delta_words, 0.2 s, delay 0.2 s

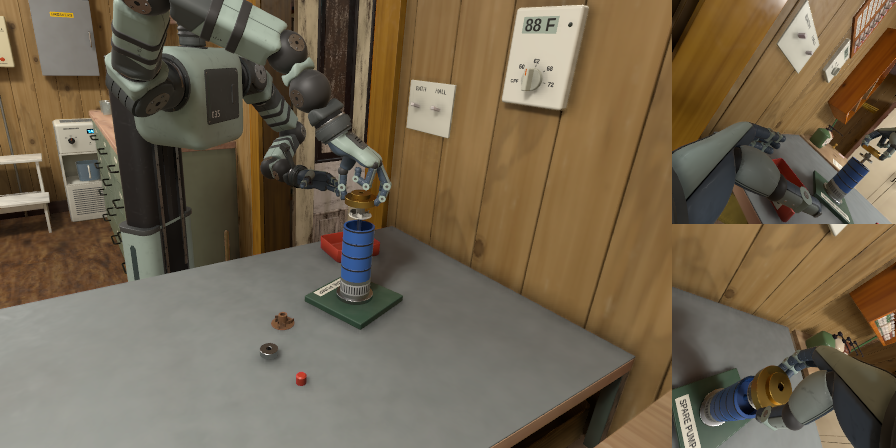R 56 248 765, 0 100 1, 96 0 -28, 49, tips 12 8 104, 20 69 105, 6 69 105, -8 36 47. L -26 337 1111, 8 3 -100, -100 1 -8, 80, tips 12 7 104, 18 -86 105, 3 -85 105, -10 -86 102. Base. Camera 470, 2 37 93, 100 -4 0

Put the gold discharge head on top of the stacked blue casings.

R left 1 down 16 close 15t500517498i500493499m500491498r500500500 L right 0 tipaway 0 close 1t500500500i500501500m500499500r500500500 B500500500
